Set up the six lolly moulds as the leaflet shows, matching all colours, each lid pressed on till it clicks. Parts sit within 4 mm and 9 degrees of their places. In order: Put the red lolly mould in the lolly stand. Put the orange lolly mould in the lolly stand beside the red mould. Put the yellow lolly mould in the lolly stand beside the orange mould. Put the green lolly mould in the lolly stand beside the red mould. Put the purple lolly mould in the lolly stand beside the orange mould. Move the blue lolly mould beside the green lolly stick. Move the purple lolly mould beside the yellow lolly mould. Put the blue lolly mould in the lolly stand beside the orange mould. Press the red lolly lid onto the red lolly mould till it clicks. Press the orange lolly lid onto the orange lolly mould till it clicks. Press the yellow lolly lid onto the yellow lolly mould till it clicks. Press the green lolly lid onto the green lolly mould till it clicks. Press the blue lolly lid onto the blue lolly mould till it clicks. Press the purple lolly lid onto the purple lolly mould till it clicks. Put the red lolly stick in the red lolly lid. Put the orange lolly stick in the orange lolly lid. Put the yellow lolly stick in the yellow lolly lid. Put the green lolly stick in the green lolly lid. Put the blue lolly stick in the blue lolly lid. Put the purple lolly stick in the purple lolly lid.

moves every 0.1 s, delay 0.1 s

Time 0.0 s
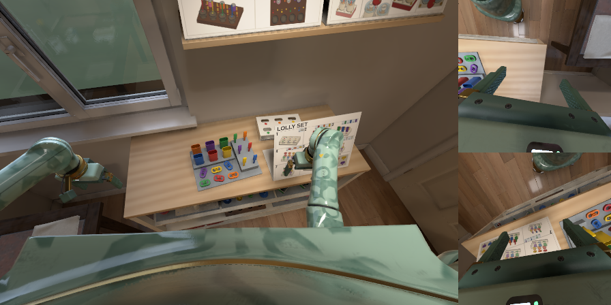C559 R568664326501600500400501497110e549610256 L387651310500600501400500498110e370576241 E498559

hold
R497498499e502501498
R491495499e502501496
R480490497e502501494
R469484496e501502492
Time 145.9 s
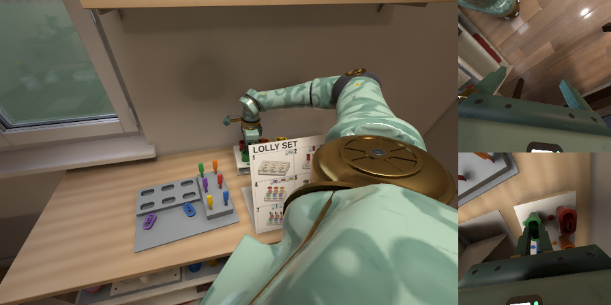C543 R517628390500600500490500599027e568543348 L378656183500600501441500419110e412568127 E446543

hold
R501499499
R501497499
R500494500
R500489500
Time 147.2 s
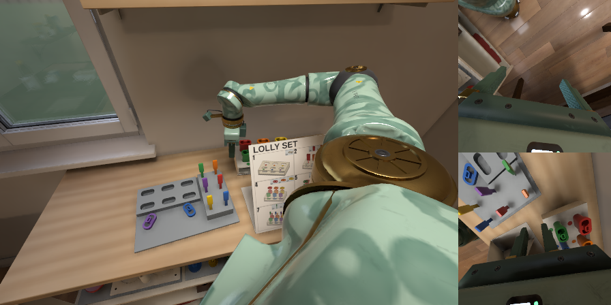C543 R498614372500600501509499600027e566542349 L378656183500600501441500419110e412568127 E446543

R470498470500518500500
R472499472500518501500
R472501473499518501500e478502507
R472503473499518500500e475503507
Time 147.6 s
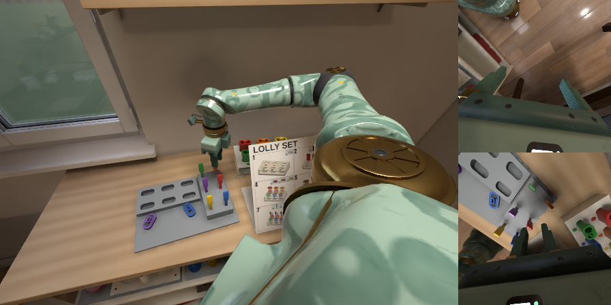C543 R485614360499600500535500594027e557544352 L378656183500600501441500419110e412568127 E446543

R472504473500518500500e472503507
R472508472500518500500e471506506
R471511472500517501500e471510504
R471518472500517501500
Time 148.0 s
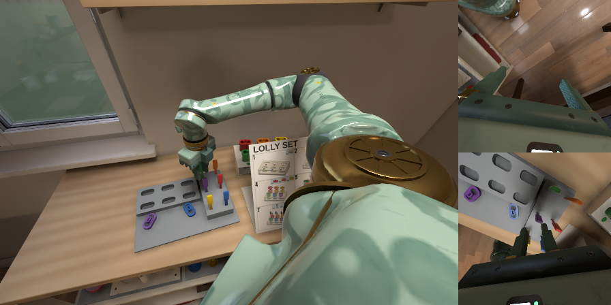C543 R473616348500600500559500581027e545545355 L378655183500600501441500419110e412568127 E446543

R473527473499517501500
R479536479499514500500
R486542487500510500500
R494537494500506501500
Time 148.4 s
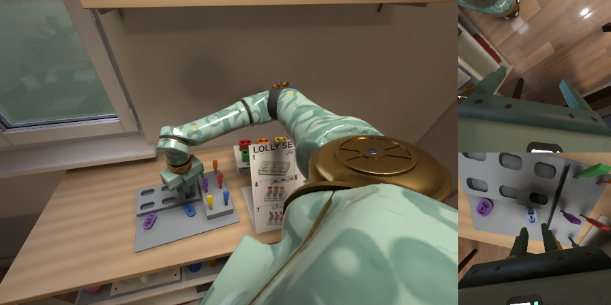C543 R462630338500600499576501565027e531554355 L378656183500600501441500419110e412568127 E446543

R499527498500502501500
R501517500
R500510500
R500504501
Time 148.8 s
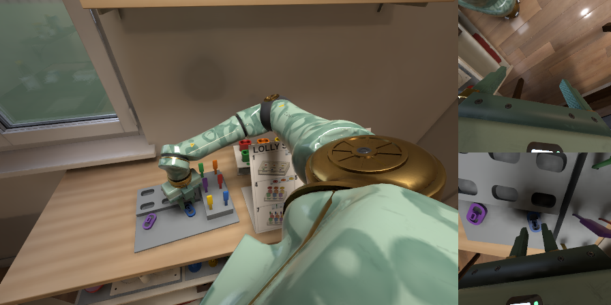C543 R461640337499600499578501563027e527560353 L378655183500600501441500419110e412568127 E446543

R501501500
hold
hold
hold
R501504500501500500500
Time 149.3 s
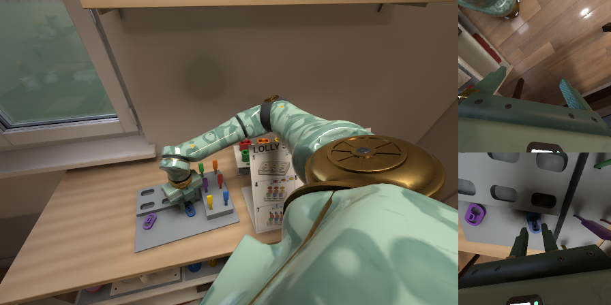C543 R461641337499600499578501563027e528561353 L378656183500600501441500419110e412568127 E446543

R501509500
R501513499501499500500
R500514499
R500511500
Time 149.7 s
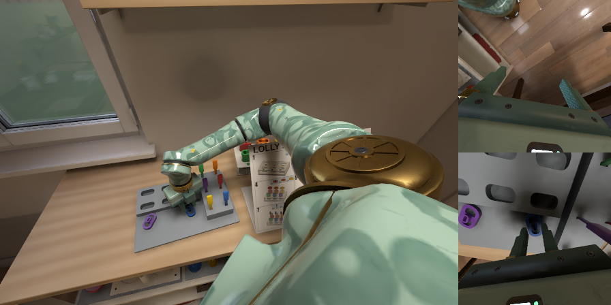C543 R462645337499600500577500564027e527563353 L378656183500600501441500419110e412568127 E446543

R500506500
R500503500
hold
hold
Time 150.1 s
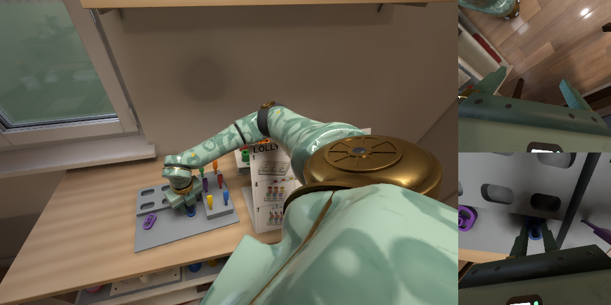C543 R462648337499600500577500564027e526564352 L378656183500600501441500419110e412568127 E446543

R501499500500500500472
hold
hold
hold
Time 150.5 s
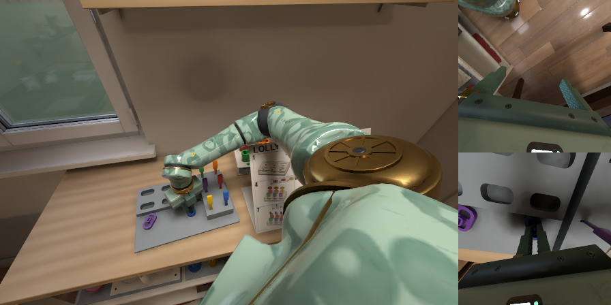C543 R462648337499600500577500564010e526564352 L378656183500600501441500419110e412568127 E446543

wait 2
R500496500
R500492500
R500485499
R501477500
R502465503
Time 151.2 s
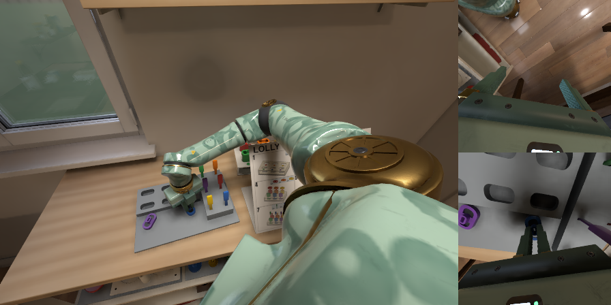C543 R462645337499600500577501564010e527563353 L378656183500600501441500419110e412568127 E446543

R503457506
R507453512500496499500
R512454520500492499500
R518459527500489499500
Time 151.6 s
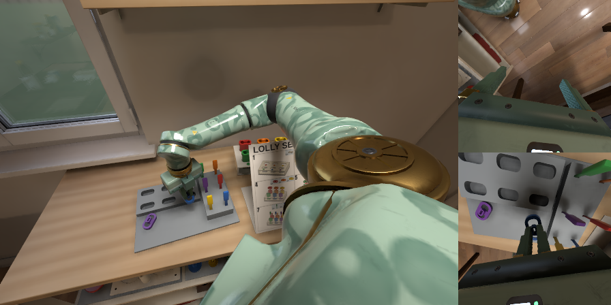C543 R463627340499600501576500565010e532554355 L378656183500600501441500419110e412568127 E446543

R524465533500486499500
R529474535499484500500
R533482536500482500500
R535489535500482499500
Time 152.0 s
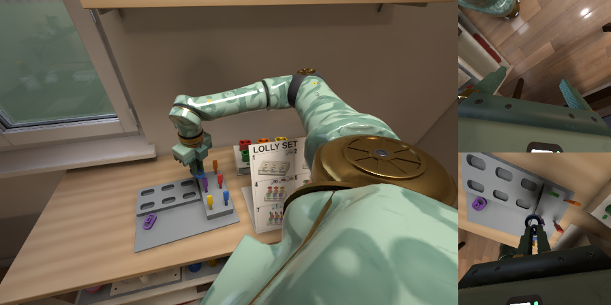C543 R473612353499600500561501579010e545545355 L378656183500600501441500419110e412568127 E446543

R535493533500482499500
R536497531500482500500
R536500529500483500500
R538503528500483499500
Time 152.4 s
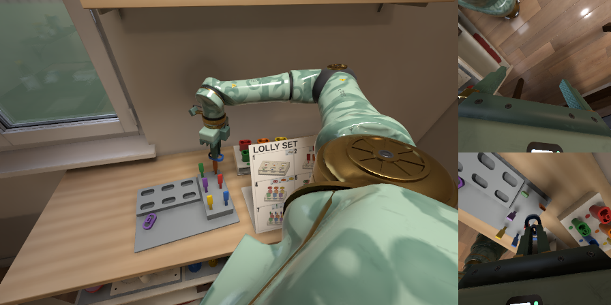C543 R488609367499600500537501593010e558542352 L378656183500600501441500419110e412568127 E446543

R540505528501482499500
R542507528501482500500
R545509527500483500500
R546510525500484500500
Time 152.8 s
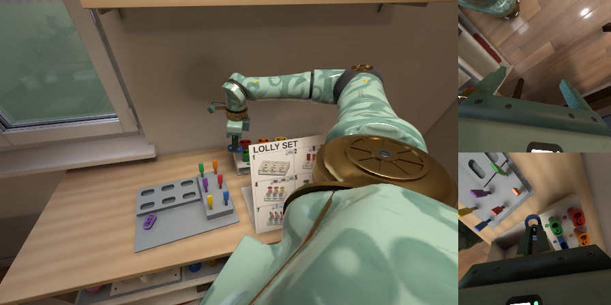C543 R506611380499600500512500599010e569541347 L378656183500600501441500419110e412568127 E446543

R547512523500486500500
R547513519500490500500
R544514515501494500500
R534512510501497500500
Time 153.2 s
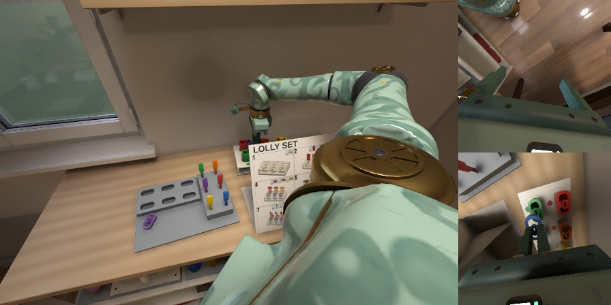C543 R526616389499600500492500600010e577540342 L378656183500600501441500419110e412568127 E446543

R524511505
R514508502
R507506501
hold
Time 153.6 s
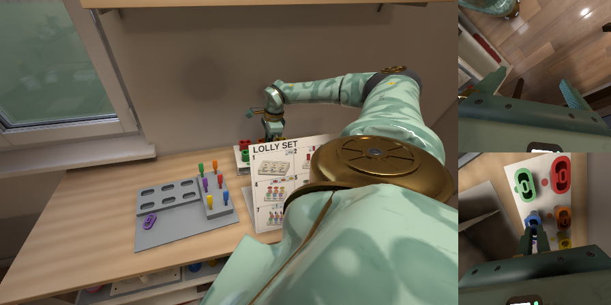C543 R537621392499600501489499599010e580540340 L378655183500600501441500419110e412568127 E446543

hold
hold
hold
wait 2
R501504500
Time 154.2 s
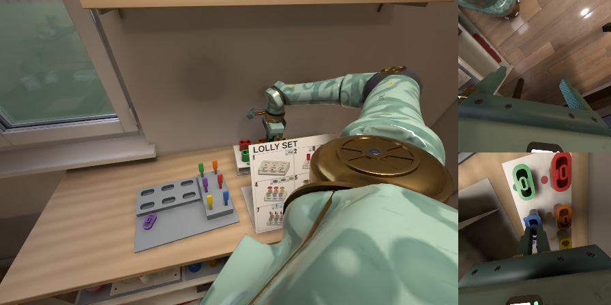C543 R538622392499600501489499599010e580540340 L378655183500600501441500419110e412568127 E446543

R501507500
R501509500
R501509501
R501510500
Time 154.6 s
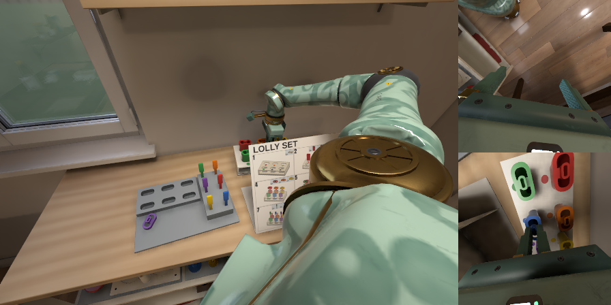C543 R538625392499600501489499599010e579540341 L378655183500600501441500419110e412568127 E446543

R500510500
R500509500
R500509500
hold
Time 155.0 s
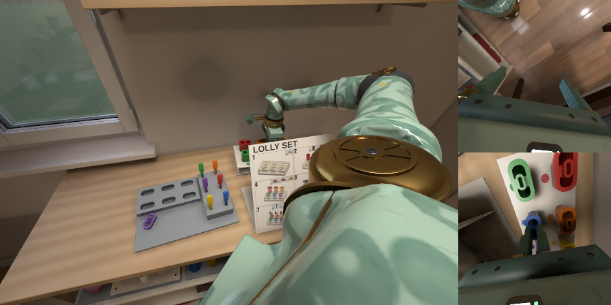C543 R538628393499600501489499599010e578541342 L378656183500600501441500419110e412568127 E446543

hold
R501506500
R501502500
R501497500
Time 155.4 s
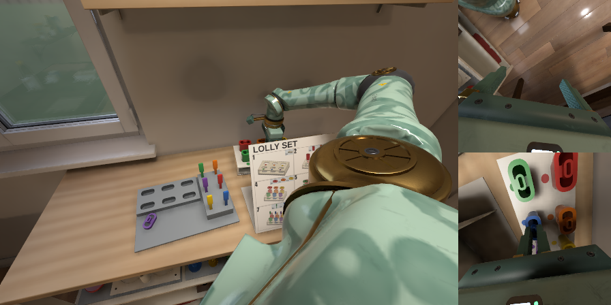C543 R538627393499600501489499599010e578541342 L378656183500600501441500419110e412568127 E446543

R501492500
R500490500
R500493499
R500497500
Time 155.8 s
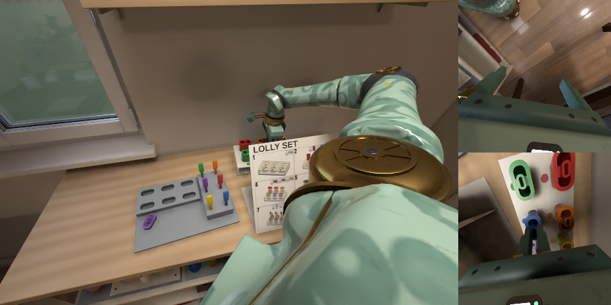C543 R538625393499600501489499599010e579540341 L378655183500600501441500419110e412568127 E446543

hold
hold
hold
R500503499
R500506500
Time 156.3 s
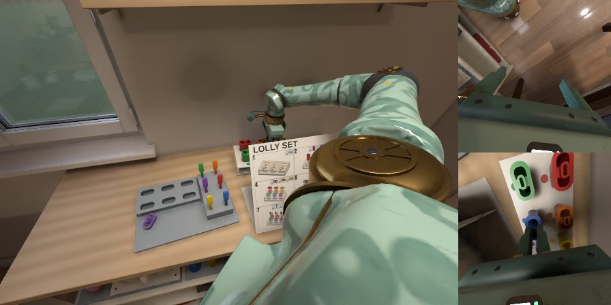C543 R538624393499600501489499599010e579540341 L378655183500600501441500419110e412568127 E446543

R500507500
R500505500
R500503499
hold
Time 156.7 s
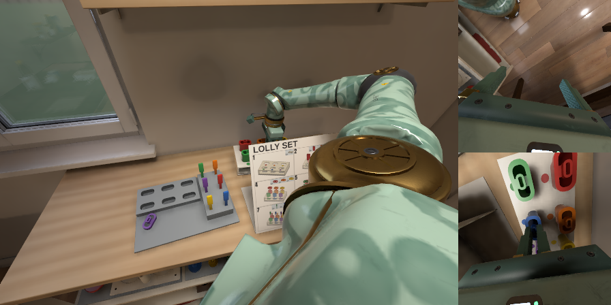C543 R538627393499600501489499599010e579540341 L378655183500600501441500419110e412568127 E446543

hold
hold
R500500500500499500517
hold
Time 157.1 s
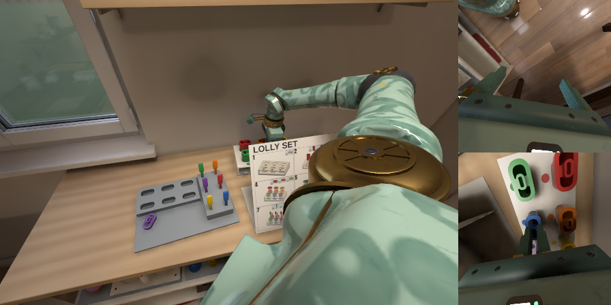C543 R538627393499600501489499599013e578540341 L378655183500600501441500419110e412568127 E446543

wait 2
R500499500
R500497500
R500494500
R501489500
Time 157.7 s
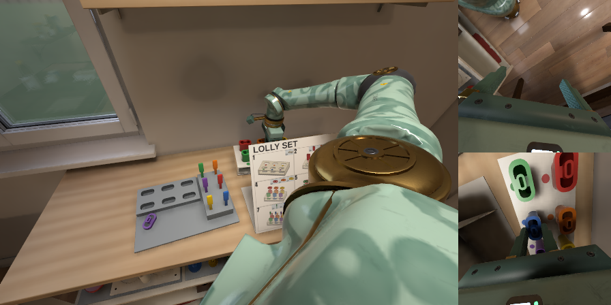C543 R538627393499600501488499599027e579540341 L378655183500600501441500419110e412568127 E446543

R498484499
R486477497
R472473494
R460478489500497500500
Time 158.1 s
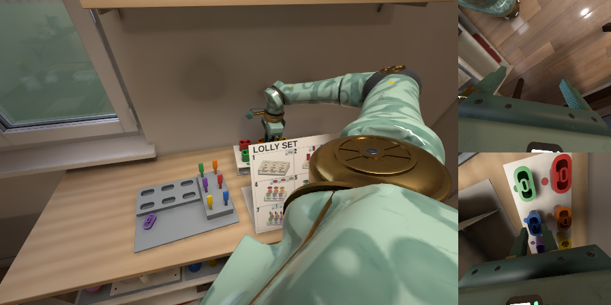C543 R535620392499600501488499599027e580539340 L378655183500600501441500419110e411568127 E446543

R452487485500494499500
R449494482500490499500
R450498480500486500500
R451501478500484500500
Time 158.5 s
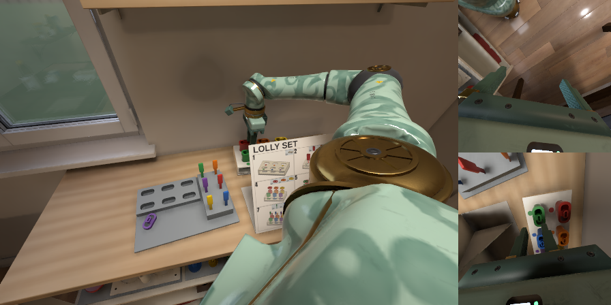C543 R516614386500600501479499598027e573541345 L378656183500600501441500419110e412568127 E446543

R452502477500483500500
R455504476500482500500
R458505477499482500500e471504511
R459506477500482501500
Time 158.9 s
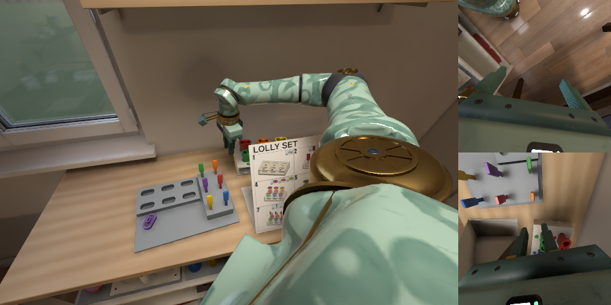C543 R495615377500600501455499589027e561544351 L378656183500600501441500419110e412568127 E446543

R460505477500483501500
R462506476500482500500
R463507476500482500500
R463508475500482500500
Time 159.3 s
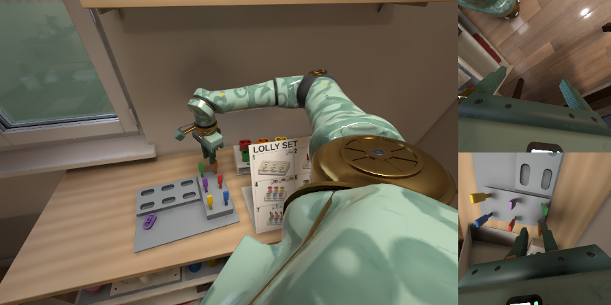C543 R478617366500600500433500574027e547546355 L378655183500600501441500419110e412568127 E446543

R462509474500482500500
R461510473500482500500
R462510472500482501500
R461512468500482501500
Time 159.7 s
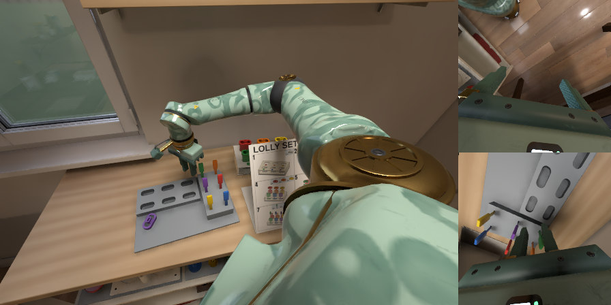C543 R461621356500600500416500554027e531550356 L378655183500600501441500419110e412568127 E446543

R461513467500484500500
R461515466500485500500
R462516465500487501500
R465519465500491501500
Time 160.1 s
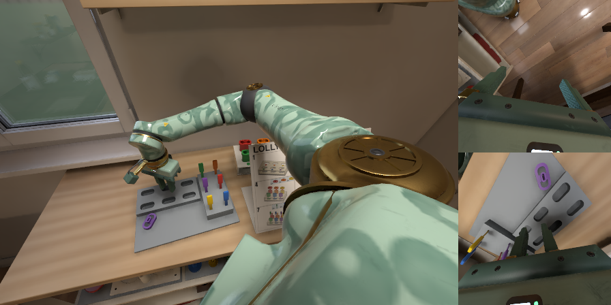C543 R444627342500600500405500531027e513554353 L378655183500600501441500419110e412568127 E446543

R470521467500495501500
R479520475
R488517484
R495513492
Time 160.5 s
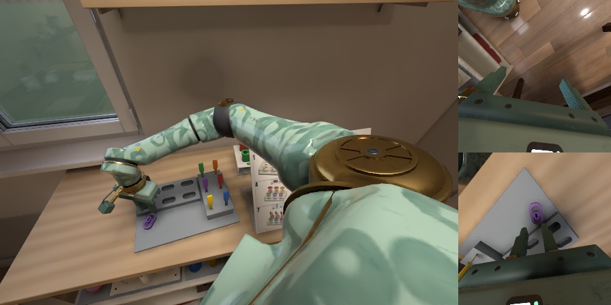C543 R431636328500600500402500522027e498560345 L378655183500600501441500419110e412568127 E446543

R498509497
hold
hold
hold
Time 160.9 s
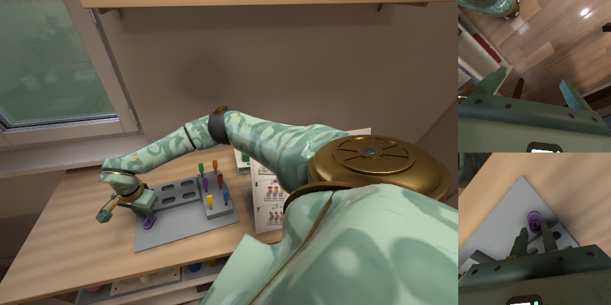C543 R429641326499600500402500522027e496563343 L378655183500600501441500419110e412568127 E446543

hold
R500505501
R500510501499500500500
R500514501
R500515500
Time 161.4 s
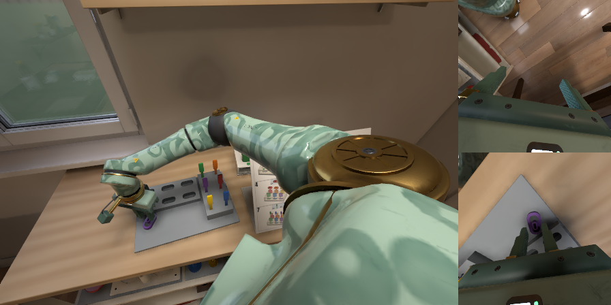C543 R429643326499600499402499522027e496564343 L378655183500600501441500419110e412568127 E446543

R500512500
R500507500
hold
R500501500
